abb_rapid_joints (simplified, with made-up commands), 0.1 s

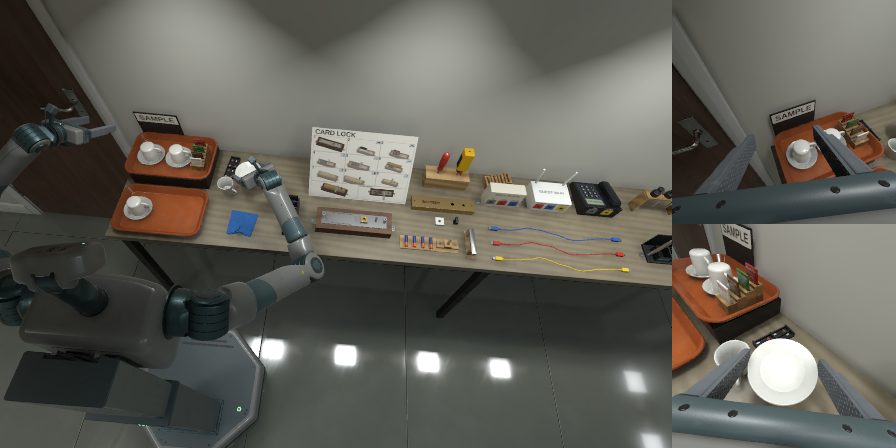R joints 40 34 -32 98 -125 63 -5, 761 -180 106, 60 49 -63, 64 -77 0, 110. L joints 65 55 -42 114 55 -74 -146, 734 312 342, 80 -20 -57, -25 -97 0, 94. Torso joints 701. Base. Camera -195 -528 1427, 49 -2 -87, 7 -100 6
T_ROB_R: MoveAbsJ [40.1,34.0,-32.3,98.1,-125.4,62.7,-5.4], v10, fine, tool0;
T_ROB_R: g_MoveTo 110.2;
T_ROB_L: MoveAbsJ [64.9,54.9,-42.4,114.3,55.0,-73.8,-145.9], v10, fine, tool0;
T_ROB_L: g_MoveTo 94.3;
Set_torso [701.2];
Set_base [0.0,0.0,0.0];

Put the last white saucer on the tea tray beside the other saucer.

T_ROB_R: MoveAbsJ [41.4,33.3,-34.7,104.1,-119.2,66.3,-9.1], v400, fine, tool0;
T_ROB_R: g_MoveTo 100.2;
Set_base [0.1,0.0,0.0];
